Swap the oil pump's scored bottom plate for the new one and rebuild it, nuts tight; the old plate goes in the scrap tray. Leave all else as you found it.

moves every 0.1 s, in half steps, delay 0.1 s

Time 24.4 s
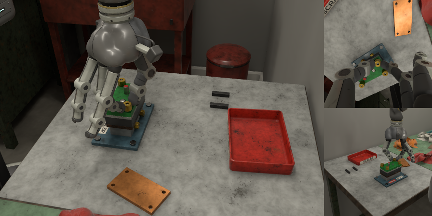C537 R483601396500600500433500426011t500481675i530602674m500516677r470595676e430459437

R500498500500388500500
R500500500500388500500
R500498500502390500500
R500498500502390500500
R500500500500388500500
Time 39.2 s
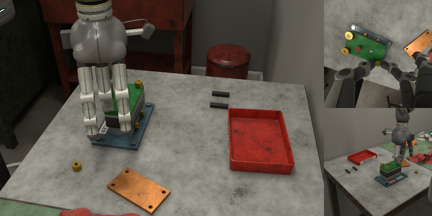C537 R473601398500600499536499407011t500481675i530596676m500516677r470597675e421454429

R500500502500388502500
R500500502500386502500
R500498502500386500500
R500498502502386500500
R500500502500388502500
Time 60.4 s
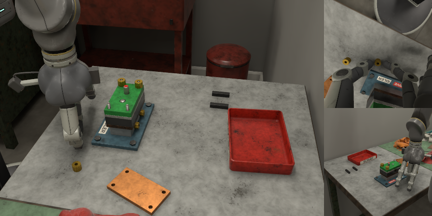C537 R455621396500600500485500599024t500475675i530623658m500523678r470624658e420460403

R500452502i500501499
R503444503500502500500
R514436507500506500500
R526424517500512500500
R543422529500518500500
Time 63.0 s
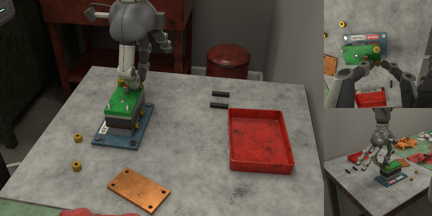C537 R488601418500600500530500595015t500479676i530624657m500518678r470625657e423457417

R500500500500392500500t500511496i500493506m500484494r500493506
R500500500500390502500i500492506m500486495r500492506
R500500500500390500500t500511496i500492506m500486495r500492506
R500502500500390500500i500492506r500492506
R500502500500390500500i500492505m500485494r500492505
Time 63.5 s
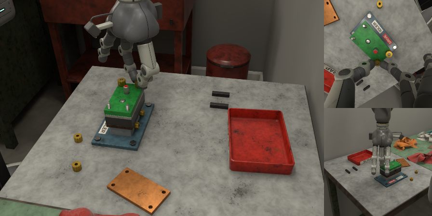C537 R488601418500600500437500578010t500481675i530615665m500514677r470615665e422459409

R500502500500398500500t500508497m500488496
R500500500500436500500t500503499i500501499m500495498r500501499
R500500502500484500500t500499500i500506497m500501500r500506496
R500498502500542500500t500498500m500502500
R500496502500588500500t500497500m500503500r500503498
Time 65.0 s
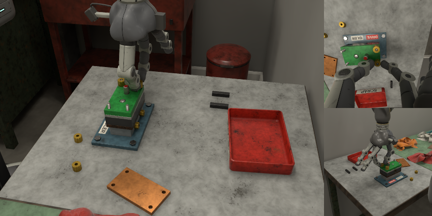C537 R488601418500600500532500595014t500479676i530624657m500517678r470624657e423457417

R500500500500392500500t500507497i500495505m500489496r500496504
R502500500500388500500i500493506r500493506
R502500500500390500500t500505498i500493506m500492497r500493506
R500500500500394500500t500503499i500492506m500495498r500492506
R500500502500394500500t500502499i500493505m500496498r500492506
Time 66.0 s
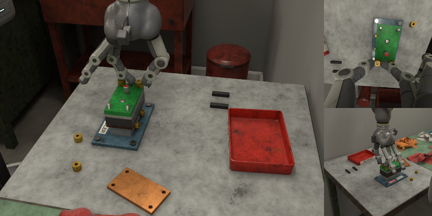C537 R488601418500600499401500517014t500479676i530615665m500516678r470615665e421461402

R500498502502604500500t500496500m500504500r500502498
R500502500500608500500m500505500r500503497
R500504498500608500500t500499500i500504497
R502502500500608498500i500506495r500508493
R500500500500610500500t500506500i500507494m500495500r500511491
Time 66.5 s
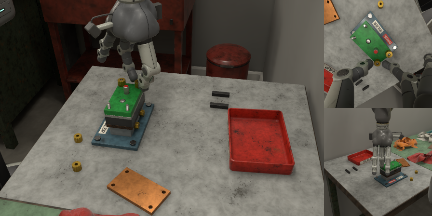C537 R488601418500600500453500588023t500475676i530618663m500521678r470614666e422459409

R500500500500610500500
R500500500500584500500t500502499m500497499
R498500500500540500500t500505498i500498501m500493497r500501499
R498500500500484500500t500509496i500493506m500488495r500496504
R500500500500428500500t500511496i500492506m500484494r500491507
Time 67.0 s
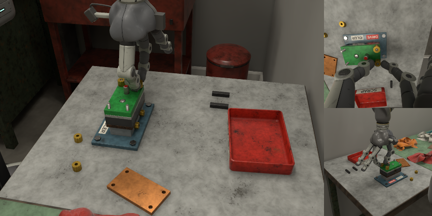C537 R488601418500600500533500594014t500479676i530623658m500517678r470624658e423457417

R500500500500396500500i500492506r500491507
R500500500500388500500t500511496i500492506r500492506
R500500500500390500500i500492505r500497502
R500500500500392500500i500492505r500499501
R500500500500394500500i500492505
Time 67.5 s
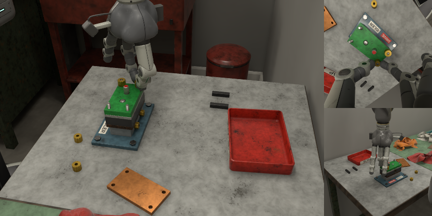C537 R488601418500600500446500584011t500481675i530611667m500515677r470608670e422459408

R500500502500394500500i500492505r500501499
R500500502500412500500t500507498i500497502m500491497
R500498502500454500500t500501500i500503498m500498500r500499500
R500496502500506500500t500499500i500505497m500501500r500499501
R500496502500562500500t500497500m500502500r500497502e502488528
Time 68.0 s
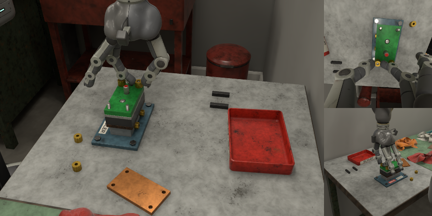C537 R488601418500600500401500517012t500480676i530604672m500516678r470607670e420461401

R500496502500598500500t500497499m500503499r500498501
R500500500500608500500i500501499r500501500
R500506498500608500500t500499500i500504497m500502500r500505497
R500504500500608500500i500505497m500502500
R500500502500610500500t500503501i500517488m500497501r500517486
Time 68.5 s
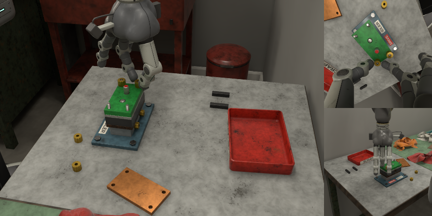C537 R488601418500600500447500585019t500477675i530608669m500519677r470608670e422459409

R500500500500612500500m500497501
R500500498500598500500t500499500r500512490
R500500500500554500500t500502499i500501499m500498499r500507494
R498500500500500500500t500506497i500497502m500493496r500502498
R498500498500442500500t500513496i500493506m500484493r500496504
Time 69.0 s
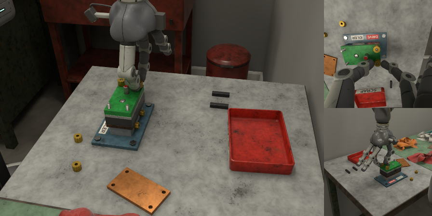C537 R488601418500600500533500595016t500478676i530624658m500517678r470621660e423457417

R498500500500402500500i500492506m500484494r500492506
R500500500500390500500i500492506r500492506
R500500500500390500500i500492506r500492506
R500500500500392500500i500492505r500492505
R500500500500394500500i500492505
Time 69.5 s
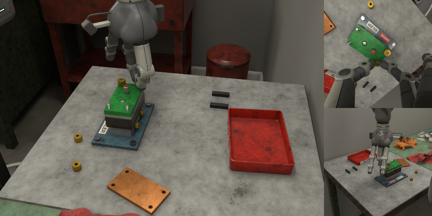C537 R488601418500600500451500587011t500481675i530613666m500515677r470612667e422459409

R500500500500394500500i500492505
R500500502500402500500i500492505r500495503
R500500502500440500500i500492505r500493504
R500500502500480500500
hold
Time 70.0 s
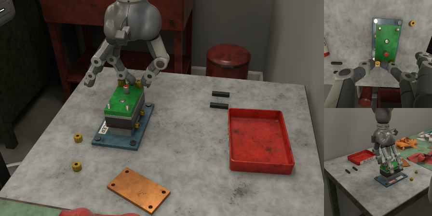C537 R488601418500600500402500518011t500481675i530601674m500515677r470602673e421461401

hold
Rt500505498i500500499m500492497
R500498502500510500500t500499500m500499500r500501500
R500496502500550500500t500498500i500501499m500501500
R500494502500592500500t500497500m500503500
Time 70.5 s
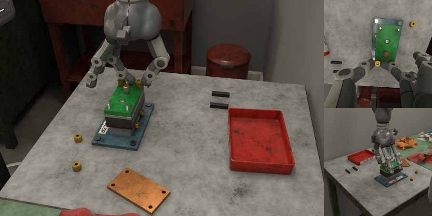C537 R488601418500600500403500524013t500479676i530598675m500516678r470600675e420461401

R500498502500606500500t500497500i500501500m500503500
R500506500500608500500
R500506498500608500500t500499500i500507496m500503500r500507496
R502500500500610500500t500503500i500525482m500497500r500524482
R500498500500612500500t500505500i500524483r500523483
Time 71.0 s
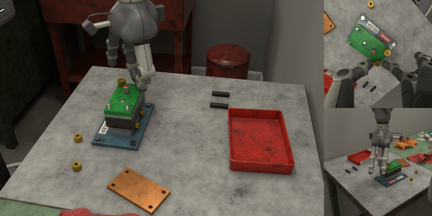C537 R488601418500600500471500596020t500476676i530603672m500520678r470605672e422458410

R500500500500604500500
R500500500500566500500t500501499i500505496m500498499r500505496
R500500500500518500500t500504498i500497503m500492497r500498501
R498500500500460500500t500509496i500492506m500486494r500493506
R498500500500412500500t500510496m500485494r500493506
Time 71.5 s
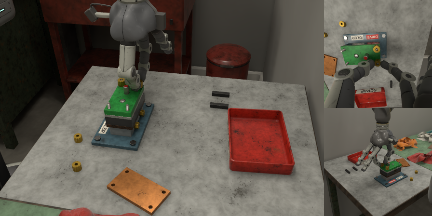C537 R488601418500600500527500596013t500479675i530622659m500516677r470622659e423457416

R498500498500392500500t500511496i500492506m500485494r500492506
R500500498500388500500i500492505r500492506
R500500500500390500500i500492505r500492506
R500500500500394500500i500492505r500492505
R500500500500394500500i500492505
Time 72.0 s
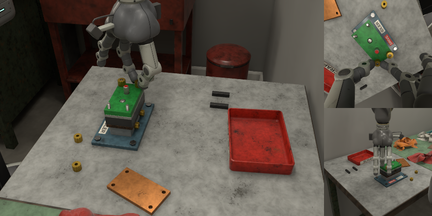C537 R488601418500600500424500565011t500481675i530608669m500515677r470609669e421460406

R500500500500396500500t500509497m500487495r500498501
R500498500500428500500t500504499i500499500m500494498r500502499
R500498500500472500500t500499500i500505497m500501500r500503498
R500496500500530500500t500498500m500501500r500502499
R500494500500582500500t500497500m500502500e502486534
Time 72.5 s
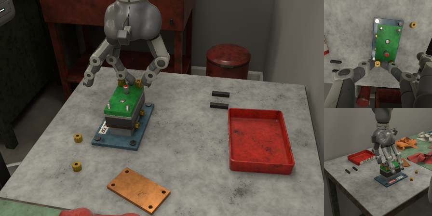C537 R488601418500600500402500521014t500479675i530606670m500516678r470608670e420461401

R500498502500604500500
R500504502500608500500
R500506498500608500500t500500499i500503498m500502500r500503498
R500502500500610500500t500500501i500511493m500500501r500508494
R500500502500610500500t500503501i500516488m500498501r500515488
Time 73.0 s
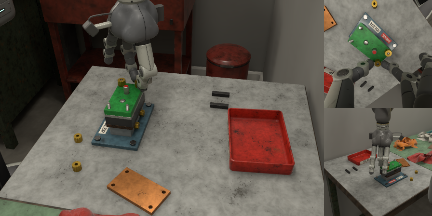C537 R488601418500600500465500594018t500477675i530610668m500519678r470611668e422459410

R500500500500610500500m500497500r500512490
R500500498500580500500t500501500m500499500
R500498500500534500500t500502499i500501500m500495498r500501499
R500498500500476500500t500506497i500496504m500488495r500496503
R500500500500422500500t500511495i500493506m500483492r500493506
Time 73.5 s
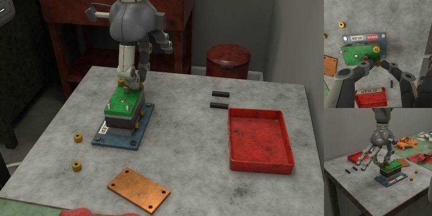C537 R488601418500600500524500597013t500479676i530623658m500516678r470622659e423457416

R498500500500396500500t500510496i500492506m500484493r500492506
R498500498500390500500t500510496i500492506m500484494r500492506
R500500500500390500500i500492506r500492506
R500500500500392500500i500492505r500492505
R500500500500394500500i500492505r500492505
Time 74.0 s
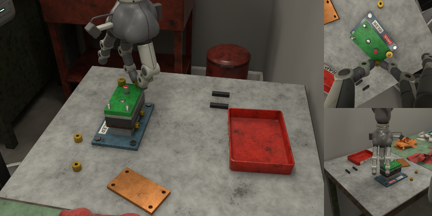C537 R488601418500600500436500577011t500480675i530612667m500515677r470612667e422459408

R500500500500394500500i500492505r500492505
R500500500500416500500t500506498i500498502m500491497r500498502
R500498500500458500500t500501500i500504498m500499500r500504498
R500496502500510500500t500499500m500501500r500505497
R500496500500566500500t500497500m500502500
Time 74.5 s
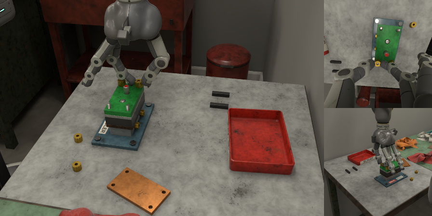C537 R488601418500600500402500519013t500479675i530608670m500516678r470607670e421461401

R500496500500600500500t500497499m500503499
R500500500500610500500i500501499
R500506500500608500500t500499500
R502504500500608500500i500507494m500503501r500507495
R500500500500610500500t500502501i500515488m500497501r500515488
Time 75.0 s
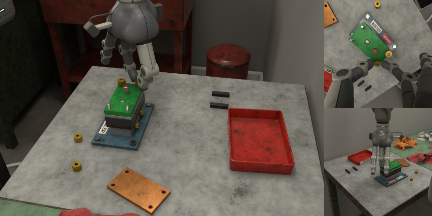C537 R488601418500600500469500595020t500476675i530611667m500519677r470611668e422458411

R500500500500612500500t500503501
R500500500500594500500t500503501
R500498500500548500500t500501500m500499500
R498500500500494500500t500503499i500499501m500493498r500499501
R498500500500438500500t500507497i500495505m500487495r500493506
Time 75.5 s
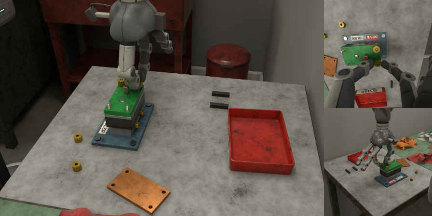C537 R488601418500600500531500595015t500478676i530624657m500517679r470624657e423457416

R500500500500400500500t500511495i500493506m500482492
R500500498500388500500t500510496i500492506m500484493r500492506
R500498498500388500500t500511496i500492506m500484493r500492506
R500500500500392500500i500492506r500492506
R500500500500394500500i500492505r500492505
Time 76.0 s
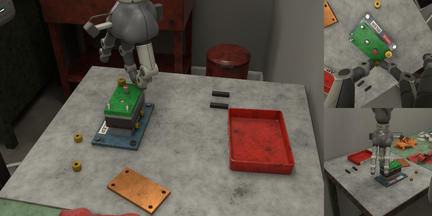C537 R488601418500600500440500580011t500480675i530614665m500514678r470613666e422459408

R500498500500394500500i500492505r500492505
R500498500500406500500t500507498i500496503m500488496r500496503
R502498502500446500500t500502499i500503499m500497499r500502499
R500498502500494500500t500499500i500505497m500501500r500505497
R500496502500550500500t500498500m500502500
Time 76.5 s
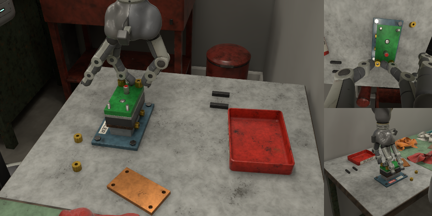C537 R488601418500600500402500518013t500480675i530609669m500516678r470608670e421461401

R500494502500594500500t500496500m500503499
R500498500500608498500
R500506500500608498500
R500506500500608500500t500501500i500506495m500503500r500507495
R500500500500610500500t500503501i500513489m500497501r500514489
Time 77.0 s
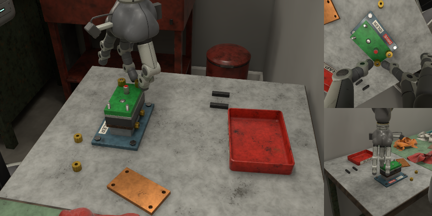C537 R488601418500600500453500588020t500476675i530612667m500519677r470611668e422459408

R500498500500612500500t500504501m500497501
R500500500500604500500t500504500
R500500500500562500500t500502499i500503498m500497499
R500500500500512500500t500506498i500498502m500491497r500499501
R498500498500454500500t500510496i500493506m500485494r500494505
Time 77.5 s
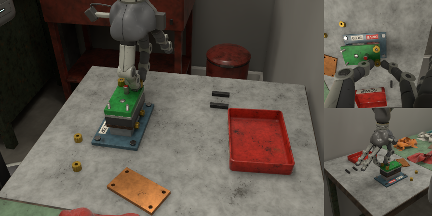C537 R488601418500600500532500595015t500479676i530625656m500517678r470624658e423457416

R498500500500408500500t500512496i500493506m500483493r500491508
R498500500500390500500t500512496i500492506m500483493r500492507e496506474
R500500498500388500500i500492506r500492506
R500500500500390500500t500511496i500492506r500493505
R500500500500394500500t500510496i500492505m500485493r500495504
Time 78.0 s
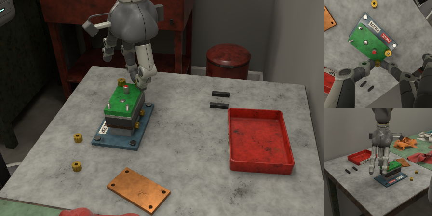C537 R488601418500600500446500584011t500481676i530613666m500515678r470611668e422459410

R500500500500394500500i500492505m500485494
R500500500500398500500i500492505m500486494
R500500500500432500500i500492505
R500500500500474500500i500493504r500499500
hold
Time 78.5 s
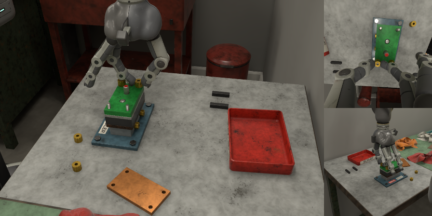C537 R488601418500600500401500517011t500481675i530601674m500515678r470608670e421461401

Rt500507498m500489496r500497502
Rt500504499m500493498r500496503
Rt500502499m500497499r500498501
R500498500500504500500t500500499i500501500m500501500r500501499
R500496500500540500500t500498500m500502500
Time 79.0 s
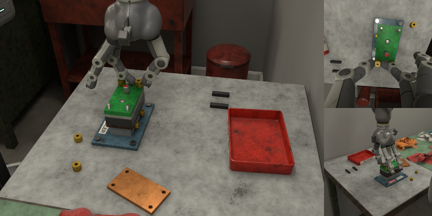C537 R488601418500600500402500517013t500480676i530598675m500516678r470604673e421461401

R500494500500584500500t500497500m500503500
R500498502500604500500t500497500m500503500
R500504502500606500500
R500506500500608500500t500499500i500508495m500503500r500506496
R500502500500610500500t500501500i500525482m500498500r500518486
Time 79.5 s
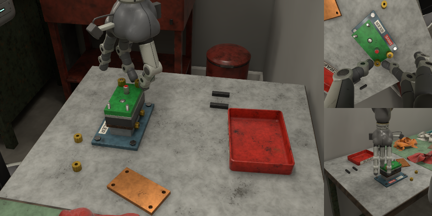C537 R488601418500600500447500585020t500476676i530600675m500520678r470607671e422459408

R500498500500610500500t500505500m500496500
R500498500500608500500
R500500500500576500500t500501500m500498499
Rt500504498i500499500m500493497r500499501
R498500500500472500500t500508497i500494505m500487495r500493506
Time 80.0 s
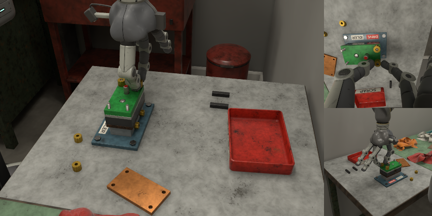C537 R488601418500600500532500595015t500479676i530624658m500517678r470624657e423457416

R498500500500420500500t500511496i500492506m500483493
R500500498500394500500i500492506r500492506
R500500498500388500500t500511496i500492506r500492506
R500500500500390500500i500492505m500484494r500492506
R500500500500392500500i500492505r500492505
